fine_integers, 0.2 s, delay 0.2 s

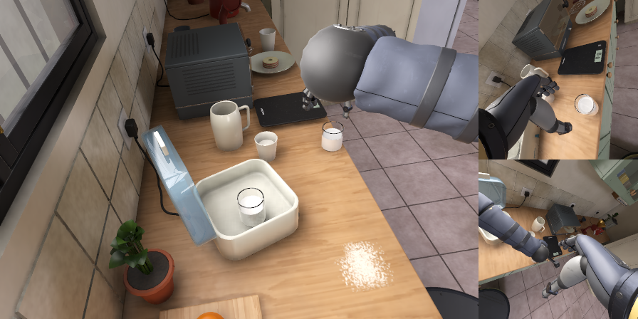R 373 -25 1391, 0 0 -100, 100 0 0, 96, tips 15 -12 123, 21 106 124, 4 106 125, -13 107 122, -28 104 102. L 544 -32 1052, -1 0 -100, -100 8 1, 80, tips 15 1 124, 21 -94 125, 4 -94 125, -12 -94 122, -27 -92 108. Camera 230 655 1548, 52 -54 -66, -78 -61 -11
37262,-2535,139058,22212,22215,-6,9600,1492,-1201,12307,2112,10563,12425,393,10632,12533,-1256,10666,12163,-2816,10434,10224,54363,-3173,105235,21314,-23057,-91,7970,1495,66,12370,2080,-9422,12488,383,-9385,12504,-1239,-9388,12169,-2711,-9232,10802

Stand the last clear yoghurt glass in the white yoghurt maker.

37255,-2498,139021,22212,22220,-3,9600,1492,-1200,12307,2112,10562,12425,393,10631,12533,-1256,10666,12164,-2816,10434,10224,54189,-6975,104900,21110,-23320,-28,7974,1504,152,12447,2138,-9374,12570,378,-9365,12503,-1235,-9407,12168,-2819,-9554,10661
